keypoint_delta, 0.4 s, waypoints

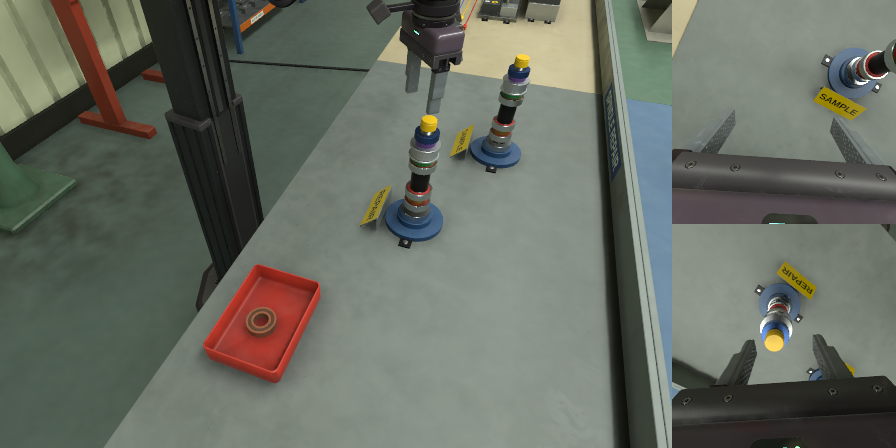R 138 371 668, 0 100 0, -34 0 94, 64. L 275 456 1054, 34 94 1, 2 0 -100, 110. Base. Camera 1477, -1 71 70, 100 1 0

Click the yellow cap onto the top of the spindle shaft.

R427486551500500500500500500 L500500500499500500499500500 B500500500
